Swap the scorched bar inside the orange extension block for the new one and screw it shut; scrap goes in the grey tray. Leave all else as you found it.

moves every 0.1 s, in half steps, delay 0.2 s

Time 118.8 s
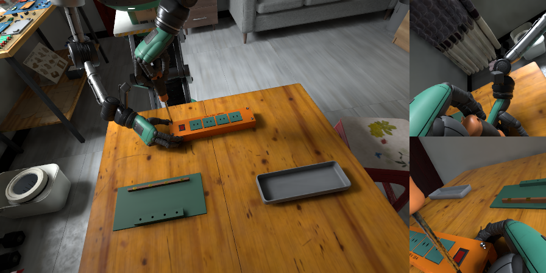C551 R461635366577555533540500408068t515506624i524590626m506588625r490543556l478542551e367599442 L458585371498600497597503523024t514473624i523435625m506433626r490457556l479462554e544517429

L501498498499616502500
L501500498499618502500e423526429
L501500498499616502500
L499498497500610500500e408502438
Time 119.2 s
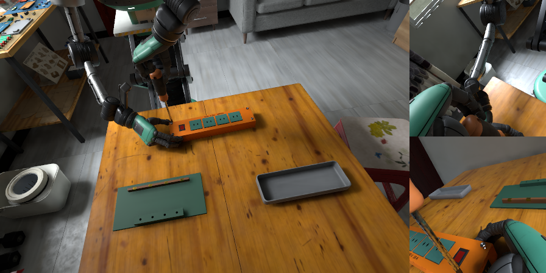C551 R461635366577555533540500408068t515506624i523590625m506588625r490543556l478542551e367599442 L458585372496600499591503459024t514473624i523435625m506433626r490457556l479462554e534527418

L499498497501596498500
L499498497499580497500e427484462
L501500498499560497500
L501498498499544497500
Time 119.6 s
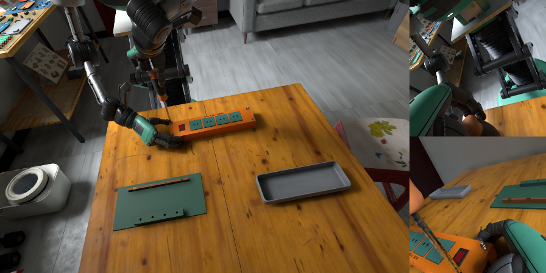C551 R461635366577555533540500408068t515506624i523590625m506588625r490543556l478542551e367599442 L458585371495600503541504409024t514473624i523435625m506433626r490457556l479462554e518527407

L500500500499524497500
hold
hold
L501500498
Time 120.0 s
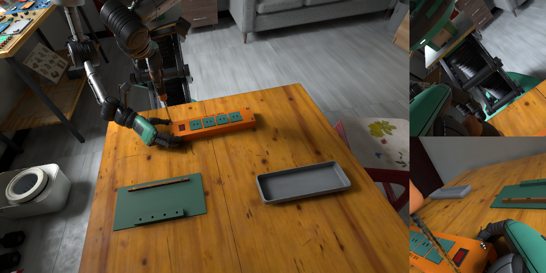C551 R461635366577555533540500408068t515506624i523590625m506588625r490543556l478542551e367599442 L458585371497600503516503401024t514473624i523435625m506433626r490457556l479462554e513526405

hold
L501504498
L500506500
L500510500
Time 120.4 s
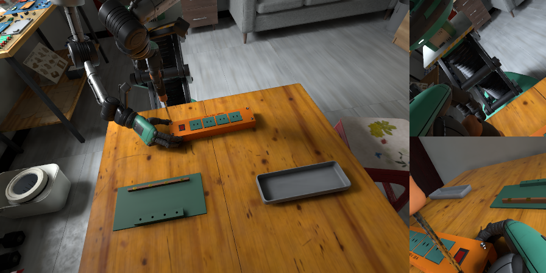C551 R461635366577555533540500408068t515506624i523590625m506588625r490543556l478542551e367599442 L459585370497600503516503401024t514473624i523435625m506433626r490457556l479462554e513527405

L500508500
L500506500
hold
hold
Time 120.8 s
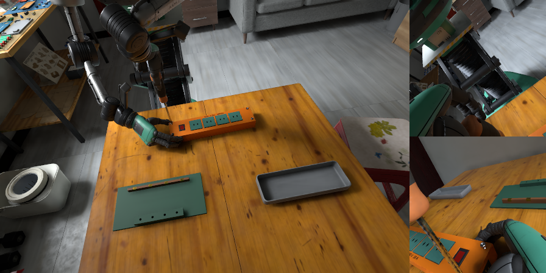C551 R461635366577555533540500408068t515506624i523590625m506588625r490543556l478542551e367599442 L458586370497600503516503401024t514473624i523435625m506433626r490457556l479462554e513527405

L500504500498490499500
L502504501498480499500
L502504501500464500500e528496511
L501504503500452500500
L504504501501434498500
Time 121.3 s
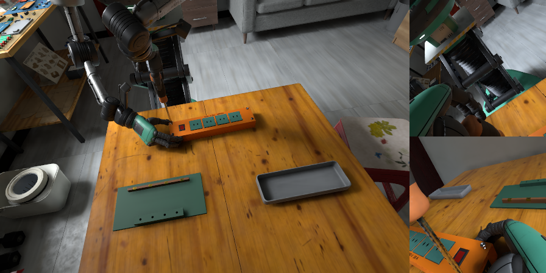C551 R461635366577555533540500408068t515506624i523590625m506588625r490543556l478542551e367599442 L458586371497600502529503404024t514473624i523435625m506433626r490457556l479462554e516527406

L503504503501420498500e571500539
L502504505500404500500
L500504504498394499500e587488563
L500504504500388500500
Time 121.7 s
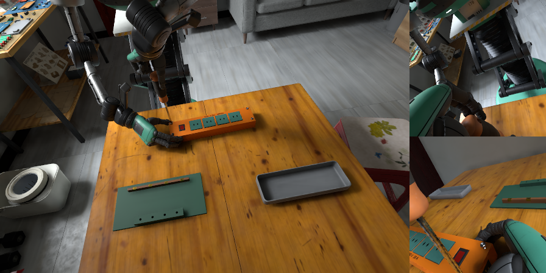C551 R461635366577555533540500408068t515506624i523590625m506588625r490543556l478542551e367599442 L459586371497600501567503426024t514473624i523435625m506433626r490457556l479462554e529527413

L500504504500390500500e571474569
L500504506500396500500
L499504504498402499500e533442547
L497504503500412500500
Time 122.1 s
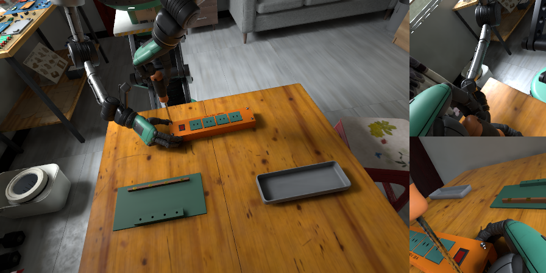C551 R461635366577555533540500408068t515506624i523590625m506588625r490543556l478542551e367599442 L458586372498600498600502501024t514473624i523435625m506433626r490457556l479462554e543522426

L499504504500426500500
L499504504500434500500
L498504506500438500500e490468503
L496506505501434498500e505516498
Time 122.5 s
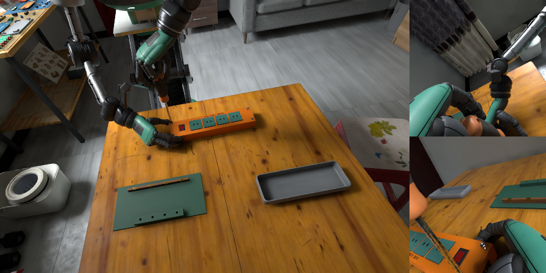C551 R461635366577555533540500408068t515506624i523590625m506588625r490543556l478542551e367599442 L458586372499600497588503548024t514473624i523435625m506433626r490457556l479462554e544509431

Re498504499 L497506503501428498500e508552490
L498506499501420498500e496554477
L499506497499406497500
L496506499499394497500e443512437
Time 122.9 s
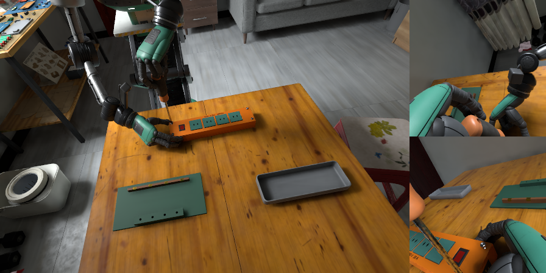C551 R461635366577555533540500408068t515506624i523590625m506588625r490543556l478542551e367599442 L457586372500600497550502587024t514473624i523435625m506433625r490457556l479462554e544515429

Rt502530497i500484500 L494506500499388497500
L496506499501388498500e410504423
L497506497501388498500e400498428
L499506497501388496500
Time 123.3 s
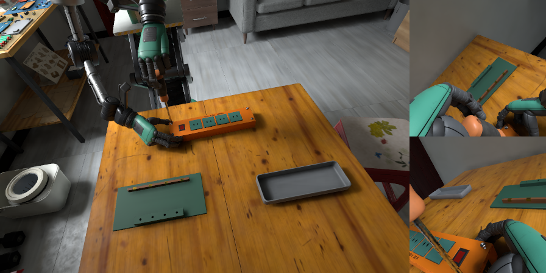C551 R461635366577555533540500408068t515506624i523590625m506588625r490543556l478542551e367598442 L457586371502600497487503599024t514473624i523435625m506433625r490457556l479462554e531517416

L499506497501388496500e400498449
L499506497501388496500e401474463
L501506498501388496500e410476473
L501506498501392498500e426490481
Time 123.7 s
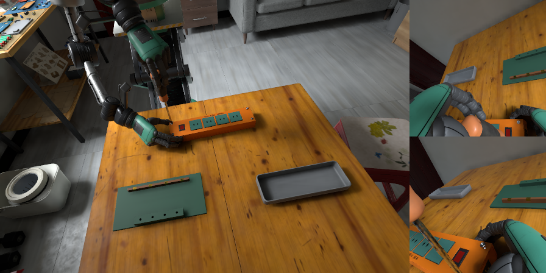C551 R461635366577555533540500408068t515506624i524590625m507588625r490543556l478542551e367599442 L457586371503600500421502561024t514473624i523435625m506433625r490457556l479462554e512514406

L503506499501402498500e438488488
L503504499501416498500e451486493
L503504499501436498500e463488496
L503502499500454500500e467472502
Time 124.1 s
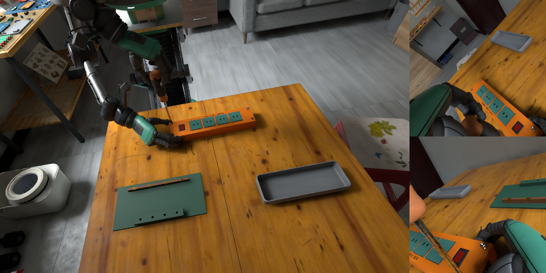C551 R461635366577555533540500408068t515506624i524590625m507588625r490543556l478542551e367599442 L457586370503600502401503487024t514473624i523435625m506433626r490457556l479462554e499511403

L501494498e474468505
L502486501500498500500e491472505
L507482503500514500500
L516482504500528500500
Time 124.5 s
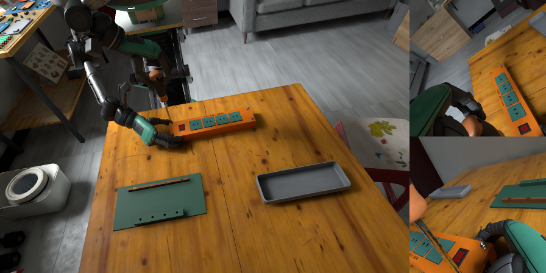C551 R461635366577555533540500408068t515506624i524590625m507588625r490543556l478542551e367599442 L457586370502600503405503468024t514473624i523435625m506433626r490457556l479462554e495506404

L524486505501552503500
L533488509502574501500
L544490513500596500500e571454537
L551492514500608500500e587448552
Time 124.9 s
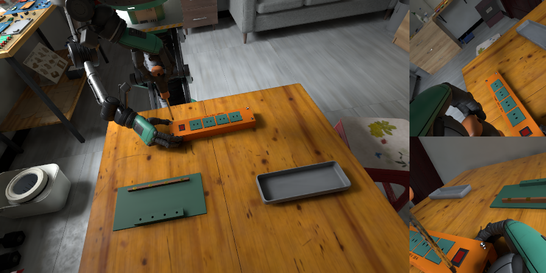C551 R461635366577555533540500408068t515506624i524590625m507588625r490543556l478542551e367599442 L462583371503600502400503502024t514473624i523435625m506433626r490457556l479462554e502501407

L554494515499614502500e607460566
L556494516499616502500e624474584
L556494516499616502500e635492603
L554494517500614500500e638514619
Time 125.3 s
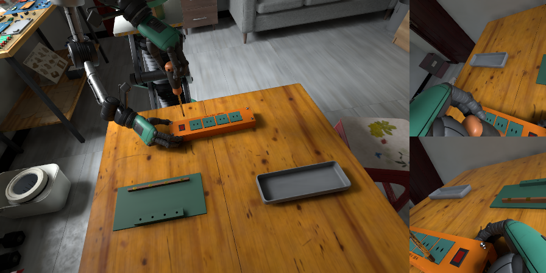C551 R461635366577555533540500408068t515506624i524590625m507588625r490543556l478542551e367599442 L473582373503600500431503573024t514473624i523435625m506433626r490457556l479462554e523493420

L552498516500608500500e628538628
L551498514499602502500e607546633
L545500511501588503500e579550615
L538498508499574502500e558560592
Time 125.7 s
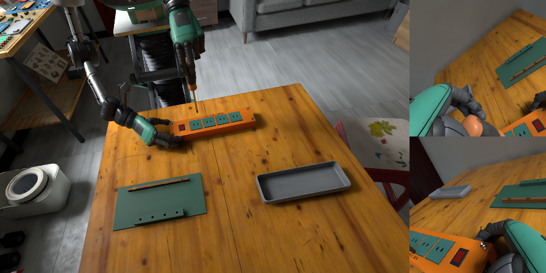C551 R461635366577555533540500408068t515506624i524590625m507588625r490543556l478542551e367599442 L483581377503600498501502600024t514473624i523435625m506433626r490457556l479462554e548498445

L535498505499566502500e543568571
L535500503499566502500e532568556
L535500505500566500500e521564539
L535500505500566500500e516554526
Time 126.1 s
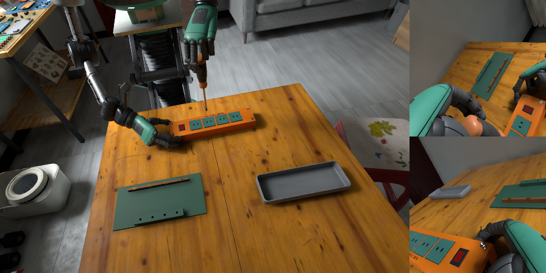C551 R461635366577555533540500408068t515506624i524590625m507588625r490543556l478542551e367599442 L489581378501600497544503590024t514473624i523435625m506433626r490457556l479462554e557511461

L535498505500566500500e509540510
L537498504500572500500e506530496
Re498504499 L541500505500582500500e500524478
L545502507499592502500
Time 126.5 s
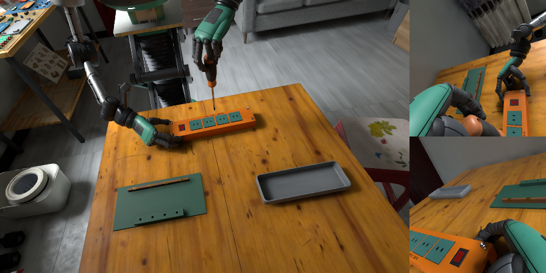C551 R461635366577555533540500408068t515506624i524590625m507588625r490543556l478542551e367599442 L498581379500600497583502556024t514473624i523435625m506433626r490457556l479462554e560519464

L551500507499604502500
Rt503530496 L553500506499614502500
L555502507502618501500
L553504506503618499500e463484410
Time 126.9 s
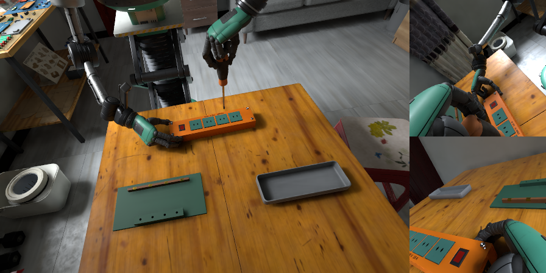C551 R461635366577555533540500408068t515506624i524590625m507588625r490543556l478542551e367599442 L506581380497600497600503499024t514473624i523435625m506433626r490457556l479462554e558521453

L552506505501616498500e460484417
L550504505501610498500e462488429
L543506506501596498500e468492444
L537506504501580496500e475488464
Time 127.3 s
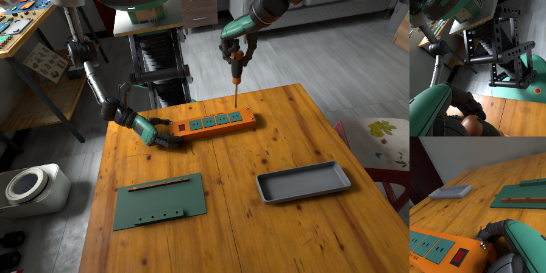C551 R461635366577555533540500408068t515506624i524590625m507588625r490543556l478542551e367599442 L518582382495600500561503421024t514473624i523435625m506433626r490457556l479462554e551519438

L529508503501562496500
L520510504501544496500
L512508503501526496500
hold
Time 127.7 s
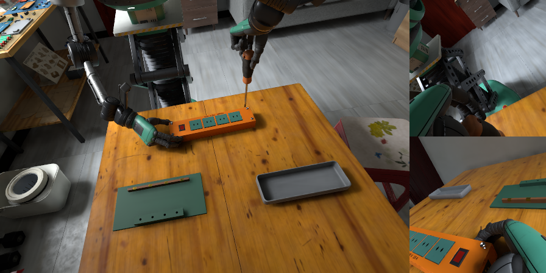C551 R461635366577555533540500408068t515506624i524590625m507588625r490543556l478542551e367598442 L524584382496600503521503402024t514473624i523435625m506433626r490457556l479462554e547518433

hold
hold
L499502504501498498500
L498504506503496497500
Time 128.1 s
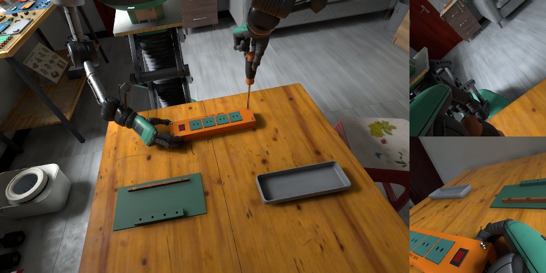C551 R461635366577555533540500408068t515506624i524590625m507588625r490543556l478542551e367599442 L525585382497600503516504401024t514473624i523435625m506433626r490457556l479462554e547518432

L500504506
hold
hold
hold
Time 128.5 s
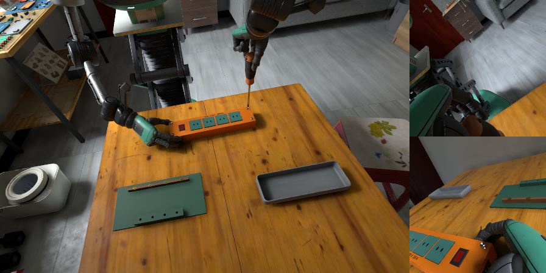C551 R461635366577555533540500408068t515506624i524590625m507588625r490543556l478542551e367599442 L525585383498600505518505402024t514473624i523435625m506433626r490457556l479462554e547518432

L499500502499502502500
L499502502499504504500
L501504503
L502506501
L500508500
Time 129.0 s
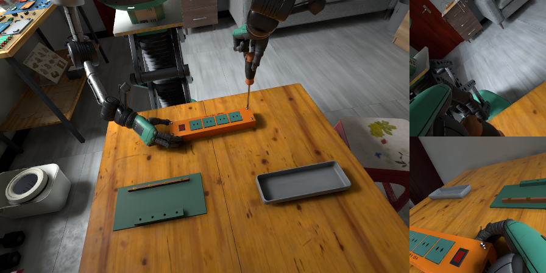C551 R461635366577555533540500408068t515506624i524590625m507588625r490543556l478542551e367599442 L525586383497600504516505401024t514473624i523435625m506433626r490457556l479462554e547518432

L500508500
L499506502
hold
L500504500
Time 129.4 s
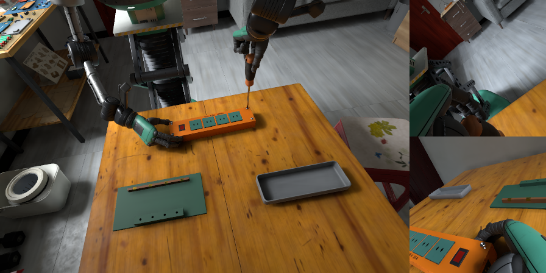C551 R461635366577555533540500408068t515506624i524590625m507588625r490543556l478542551e367598442 L525587383497600504516505401024t514473624i523435625m506433626r490457556l479462554e547519432

hold
hold
L500504500500492500500
L501504503500480500500
L501504503500466500500
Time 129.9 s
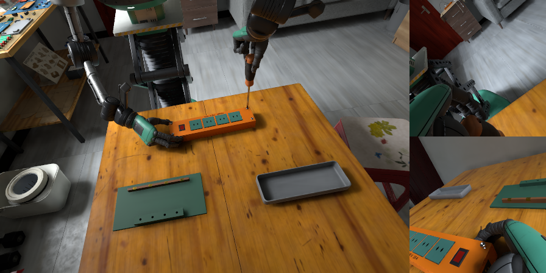C551 R461635366577555533540500408068t515506624i524590625m507588625r490543556l478542551e367599442 L525587383497600504518504402024t514473624i523435625m506433626r490457556l479462554e547519432

L501504503500452500500e512500518
L501504503501438498500
L502504505501424498500
L500504506500408500500
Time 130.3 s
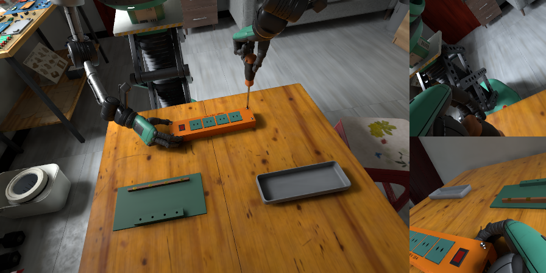C551 R461635366577555533540500408068t515506624i524590625m507588625r490543556l478542551e367599442 L525587384496600503552504415024t514473624i523435625m506433626r490457556l479462554e550519436

L500504506500398500500e538512578
L500504504500394500500
L499504504500392500500
L498504506499392502500
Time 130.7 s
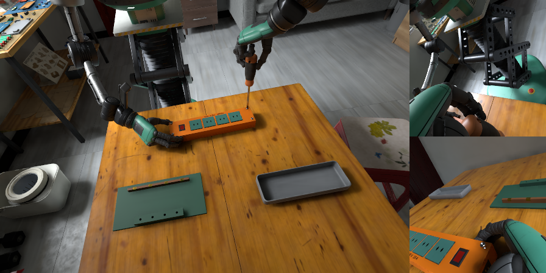C551 R461635366577555533540500408068t515506624i524590625m507588625r490543556l478542551e367599442 L525587384496600499595504469024t514473624i523435625m506433626r490457556l479462554e557522451

L498504506499392502500
L496504505500392500500
L495504502500394500500
L496504500500406500500
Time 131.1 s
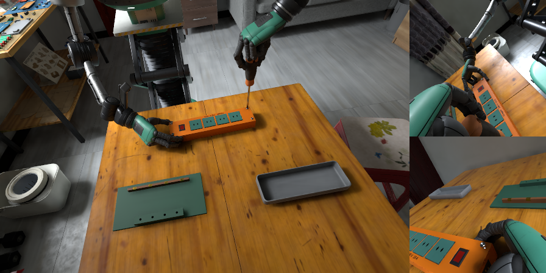C551 R461635366577555533540500408068t515506624i524590625m507588625r490543556l478542551e367599442 L524587385497600497591504542024t514473624i523435625m506433626r490457556l479462554e561527472

L496506500500418500500e489526565
L496506500498436499500
L496504500497454501500
L499506502499474502500
